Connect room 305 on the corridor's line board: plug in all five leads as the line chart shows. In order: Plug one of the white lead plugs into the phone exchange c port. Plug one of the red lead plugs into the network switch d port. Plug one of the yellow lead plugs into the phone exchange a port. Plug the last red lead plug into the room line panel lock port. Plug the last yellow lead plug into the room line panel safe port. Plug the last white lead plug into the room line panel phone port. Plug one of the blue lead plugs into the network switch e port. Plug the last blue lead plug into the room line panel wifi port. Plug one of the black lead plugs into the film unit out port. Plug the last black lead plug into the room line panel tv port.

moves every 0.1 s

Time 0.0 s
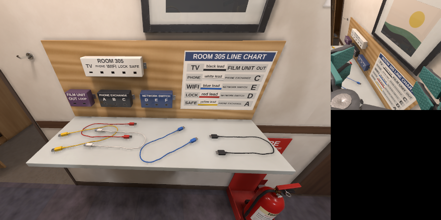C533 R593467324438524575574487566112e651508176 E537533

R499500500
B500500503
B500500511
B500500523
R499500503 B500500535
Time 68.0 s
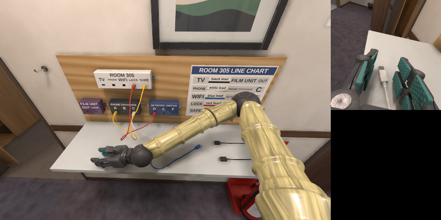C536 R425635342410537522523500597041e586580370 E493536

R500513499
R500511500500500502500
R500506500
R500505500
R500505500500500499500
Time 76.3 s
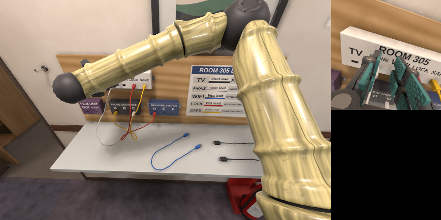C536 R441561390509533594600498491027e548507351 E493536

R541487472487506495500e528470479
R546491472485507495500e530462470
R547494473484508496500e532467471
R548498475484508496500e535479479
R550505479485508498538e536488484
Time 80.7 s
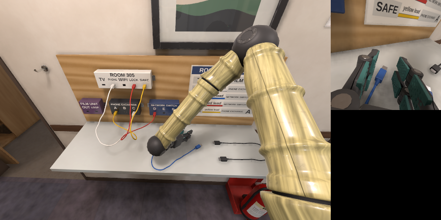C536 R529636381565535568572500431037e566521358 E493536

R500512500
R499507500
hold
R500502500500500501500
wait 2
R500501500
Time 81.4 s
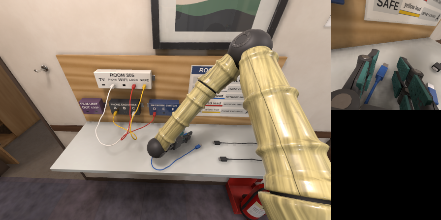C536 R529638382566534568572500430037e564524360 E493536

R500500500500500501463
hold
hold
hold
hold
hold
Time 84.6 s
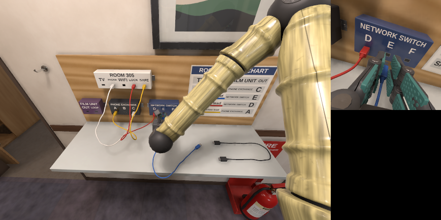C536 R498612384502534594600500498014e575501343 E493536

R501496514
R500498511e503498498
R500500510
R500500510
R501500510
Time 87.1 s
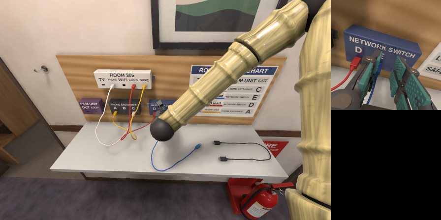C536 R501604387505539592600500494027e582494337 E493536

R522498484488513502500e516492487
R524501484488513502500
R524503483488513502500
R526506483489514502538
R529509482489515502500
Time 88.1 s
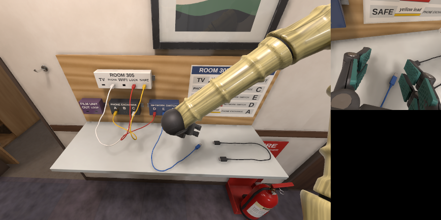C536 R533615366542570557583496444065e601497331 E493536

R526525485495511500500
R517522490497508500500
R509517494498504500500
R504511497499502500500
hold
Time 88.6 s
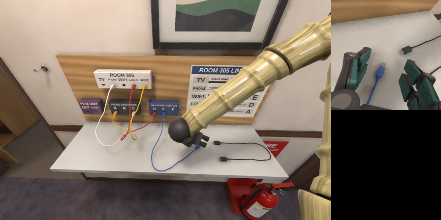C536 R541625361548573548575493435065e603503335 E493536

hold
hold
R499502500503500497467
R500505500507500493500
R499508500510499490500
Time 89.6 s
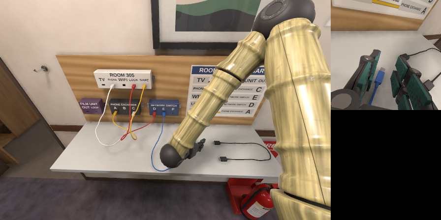C536 R542632361562543565575492434032e569508350 E493536

R500511499507500494500
R500513500504500496500
R500513500
R500511500
R500506499
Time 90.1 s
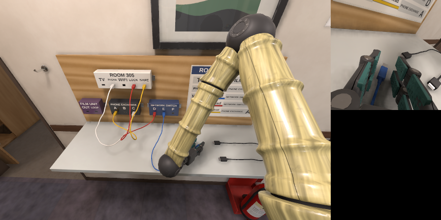C536 R542637361565534568574492433032e558516356 E493536

R500504500
R500504500499500500500
hold
R500503500
R499502500
R498500500498500500468
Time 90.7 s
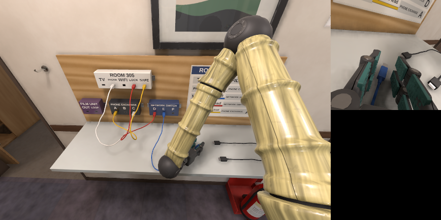C536 R542638361565533569574493433032e558516356 E493536

hold
R499500499
hold
R500497500
R498486500499500501500
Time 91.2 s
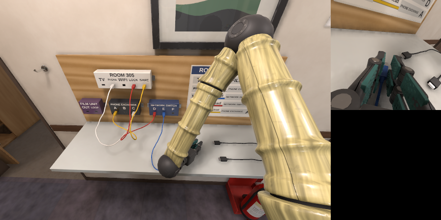C536 R541637361565534568574492433014e558515356 E493536

R494472501498499501500
R486461502497497503500
R476456505495495505500
R468457507494493506500
R463460508493491507500
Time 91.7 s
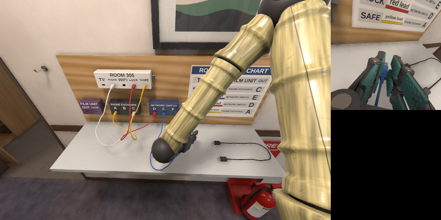C536 R531618363558543569579492439014e569497342 E493536

R461462508493491506500
R460463509494491505500
R458464509495491505500
R457465509495491504500
R457467508497490503500
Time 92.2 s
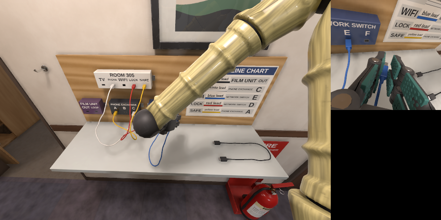C536 R510598367542556571588494453014e576486330 E493536

R455468508498490503500
R454469508499490502500
R453471508501490501500
R452472508503490501500
R451473507504490500500e478495498
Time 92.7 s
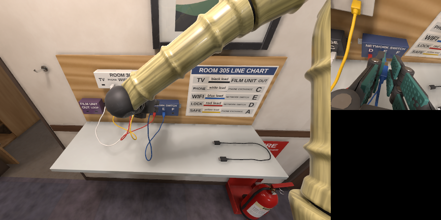C536 R485582371527558577595497470014e570481325 E493536

R450475506506489500500
R450477506509489500500
R449479506511489500500
R448482506512489499500
R455490509512490500500
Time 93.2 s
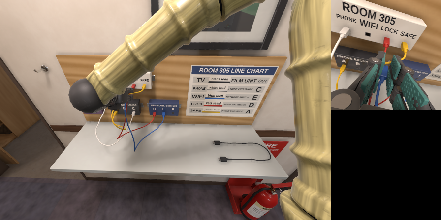C536 R458569375511544589599498488014e553478323 E493536

R464498512511492501500
R479505514507494500500
R491509512503497500500
R498507507
hold
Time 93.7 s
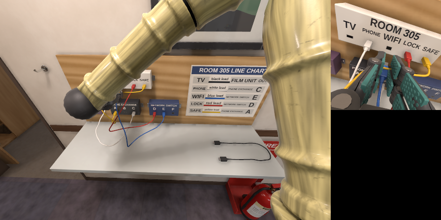C536 R448571380504535594600500496014e544481325 E493536

hold
hold
hold
hold
R500501500
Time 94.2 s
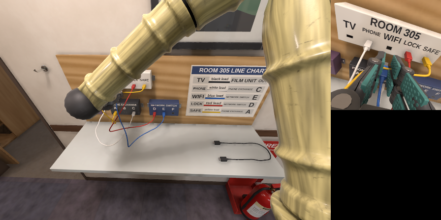C536 R448571381503535594600500496014e544481325 E493536

hold
hold
hold
hold
R501495510501498500500
R502491519501497500500
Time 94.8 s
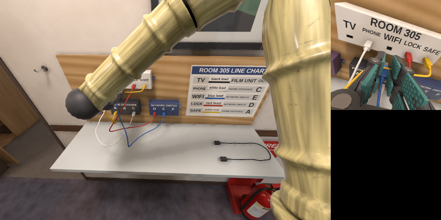C536 R448570382503534594600499498014e545481326 E493536

R503491521500497501500
R503492517500497501500
R501495513
R500498511
R500500511
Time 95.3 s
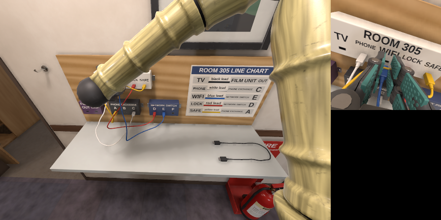C536 R449567391499534594600500501014e550482328 E493536

R501500510
hold
R500499503
hold
hold
hold
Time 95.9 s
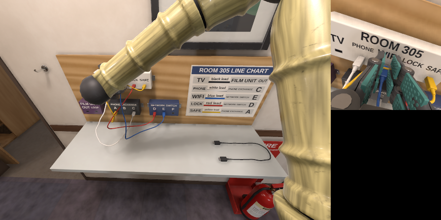C536 R449567393499535594600500501014e551483329 E493536

R500499506502501500500
R500499510502502500500
R500499511502503500500
R500500511503503500500
R501500508503502500500
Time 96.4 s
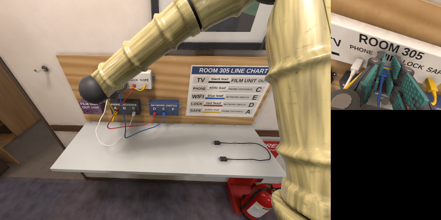C536 R449567396502534594600500498014e549483330 E493536

hold
R501500503501501500500
R501500499500501500500
R501500498
R500500498
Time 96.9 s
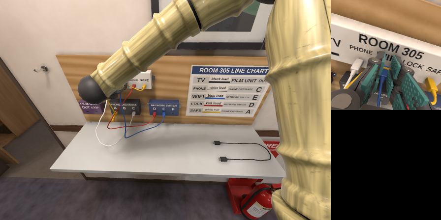C536 R449567395503534594600500497014e549483329 E493536

hold
hold
R500500498500500500513
hold
hold
hold
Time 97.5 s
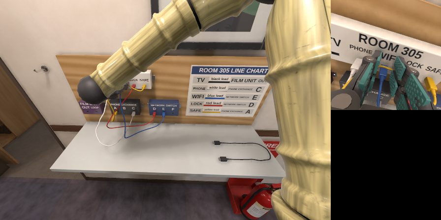C536 R449567395503534594600500497027e549483329 E493536

R501494495499500500500
R503482488499498500500
R511476482497494500500
R521477480494488500500
R528483481493484500500
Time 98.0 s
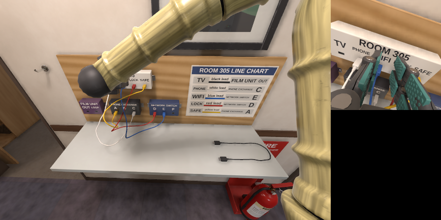C536 R453559388494538592600500506027e563479324 E493536

R530489483493482499500
R529496485493482498500
R529501487494482497500
R530507490495481496500
R531512493496481496500
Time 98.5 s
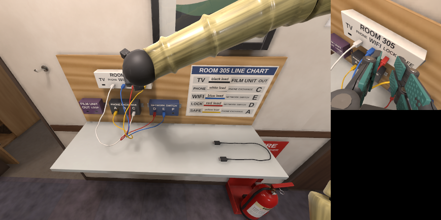C536 R469558380467549581592499539027e600485319 E493536

R532518495498481496500
R532524496499481495500
R531529498501481495500
R530532500502481495500
R531534501503482495500
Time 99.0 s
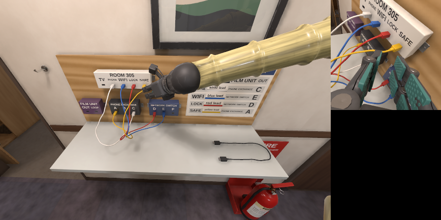C536 R484569378447553567575492566027e629503316 E493536

R531535500503482495500
R531536500504482496500
R531536501504482496500
R532536501504481496500
R533535500504481497500
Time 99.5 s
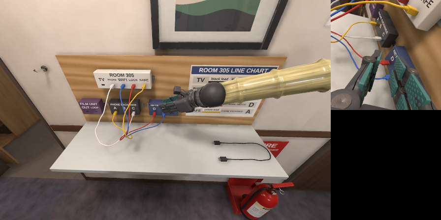C536 R503590378430553547544481588027e647515307 E493536

R535534499503483497500
R538531499501485496500e466444480
R541527498500487496538e461447485
R545526496498489495500e463457491
R548524496496490495500e466465495
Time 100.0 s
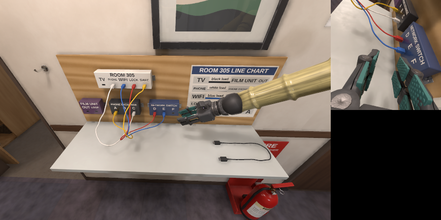C536 R526606377421555528518477596048e636495298 E493536

R550521495494492494500e468471497
R549518494492494493500e470475498
R550514493491496493500e471477500
R551514493491497493500
R551514494491498492500
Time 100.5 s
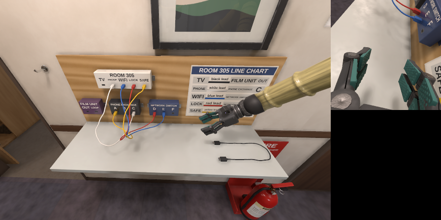C536 R553615374425565512506489599065e623484296 E493536

R548515494491499492500
R540516495493499493500
R531517496495499495500
R519516498496499496500
R509512499
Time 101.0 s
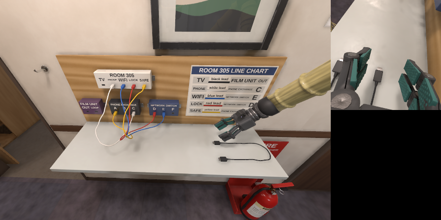C536 R573624371431572503504499600065e617483301 E493536

R502506500
hold
hold
hold
hold
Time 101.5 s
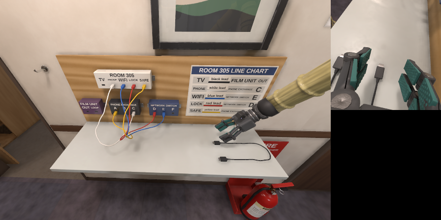C536 R574625371432573502504500600065e617483302 E493536

hold
R498499500
hold
hold
R500500499
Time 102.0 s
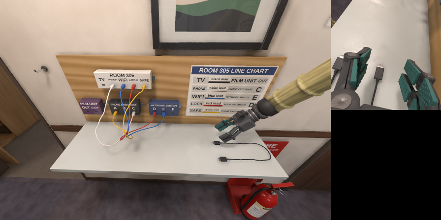C536 R574625371432573502504500600065e617483302 E493536

hold
R500500490
R499500478
R499499467
R500499460
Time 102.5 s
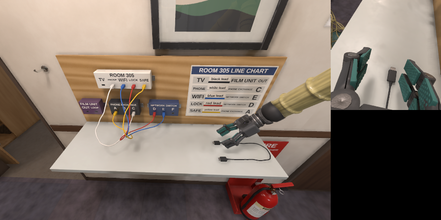C536 R574625360432573503504500600065e619481297 E493536

R500499462
R500500467
R499500475e498493487
R499500483e492493494
R499500491e492495499
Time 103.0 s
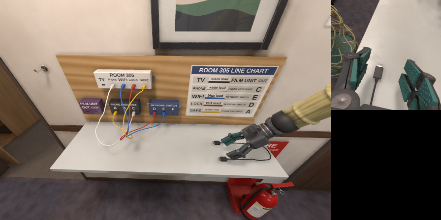C536 R574625346432573503504500600065e620477287 E493536

R500500497e496497500
R501500499500500500500e499498501
Re499499501
R499500500
R498500500500500500469
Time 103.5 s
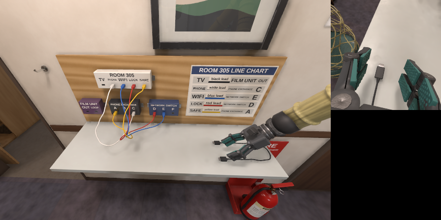C536 R574625346432573503504500600065e619477287 E493536

R499502500500500503500e505505504
R500505499500500508500e511511510
R501508500500499513500e520520515
R500511500500499517500e529529518
R500512499501499518500e536535514
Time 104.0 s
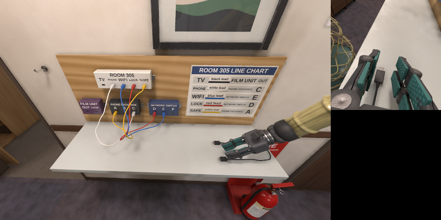C536 R574629345418557502503500600034e627485293 E493536

R500511498501499517500e541540508
R500510498500499515500
R500510499500500513500
R499511500500500509500
R499512499500500505500
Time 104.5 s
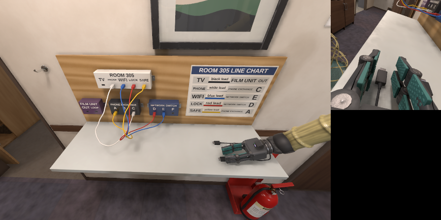C536 R574635345407536502502500600034e644504296 E493536

R499512499500500503500
R499511499
R500507500
R500505500
hold
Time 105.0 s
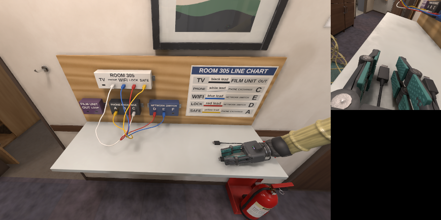C536 R574638345406533501502501600034e649510298 E493536

hold
R500503500
R500501500500500498490
R500501500500500498490
R500501500501500499469
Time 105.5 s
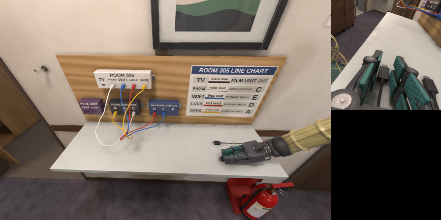C536 R574638345406534501502501600025e648509298 E493536

hold
hold
hold
R499498501500500499500
R495488501
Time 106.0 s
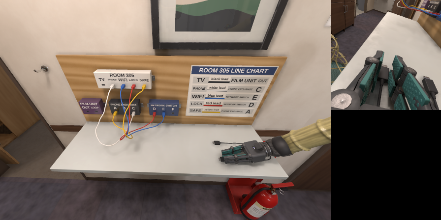C536 R574637345406534501501500600020e648509298 E493536

R487476501501499498500
R471473501503496496500
R457477502504494495500
R449485503505493495500
R448492502505493495500
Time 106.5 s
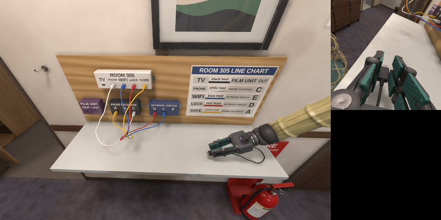C536 R554626346409542495492494599020e638497298 E493536

R447495502505493495500
R446495502506493495500
R444495503506493495500
R445495502506493496500e469493524
R446494502506494496500e468492522
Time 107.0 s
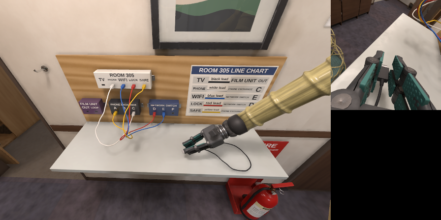C536 R525624347415551487477486596020e623493310 E493536

R446493501505495496500e470494519
R446492499505497496500
R446492498504499496500
R446490497503501497500
R447489496502504497500
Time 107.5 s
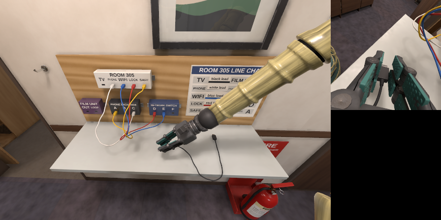C536 R495620346420559488472481594020e607489319 E493536

R448488494501507497500
R450487493501508498500
R460488494501508499500
R472491496500507499500
R478492496499506500500
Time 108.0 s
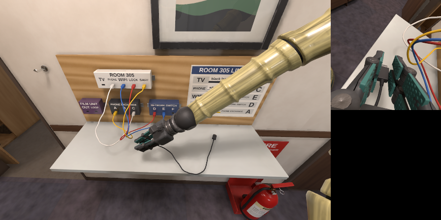C536 R474614343422563499484482597020e605495327 E493536

R477493496499506500500
R476493496499507499500e532565534
R475492497499508500500e517557532
R472490497499508500500
R469490495499509500500
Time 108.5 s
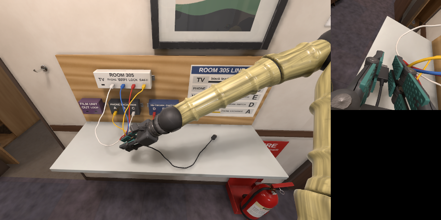C536 R460610341424564508496484599020e612519342 E493536

R460490495499512500500
R453488496499516500500
R449489496498518501500
R451490496498519502500
R456493498499520503500
